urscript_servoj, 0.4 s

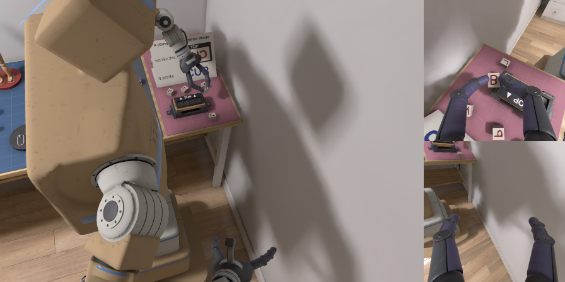R joints -53 48 48 141 -57 0 126, 254 -319 259, 55 53 -64, 82 -51 27, 126, tips 0 -74 146, 0 74 147. L joints 11 65 -37 85 -39 15 122, 364 366 101, 38 -58 -72, -84 -54 -1, 15, tips 0 15 145, 0 -16 146. Torso joints 644. Base. Camera 57 -499 1090, 22 51 -83, 95 -30 6
servoj([-0.9274, 0.8399, 0.8303, 2.4653, -0.9891, 0.0072, 2.1947]) # right
rq_move(0) # right
set_thumb([0.000, -0.074, 0.146]) # right
set_index([0.000, 0.074, 0.147]) # right
servoj([0.1901, 1.1384, -0.6495, 1.4919, -0.6813, 0.2672, 2.1257]) # left
rq_move(225) # left
set_thumb([0.000, 0.015, 0.145]) # left
set_index([0.000, -0.016, 0.146]) # left
set_torso([0.644])
set_base([0.000, 0.000, 0.0000])

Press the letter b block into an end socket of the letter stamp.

servoj([-0.9284, 0.8390, 0.8316, 2.4658, -0.9895, 0.0081, 2.1941]) # right
servoj([0.4698, 1.0940, -0.8084, 1.3808, -0.9899, 0.2873, 1.8826]) # left
rq_move(254) # left
set_thumb([0.000, -0.014, 0.128]) # left
set_index([0.000, 0.026, 0.118]) # left
set_base([0.000, 0.000, -0.0003])
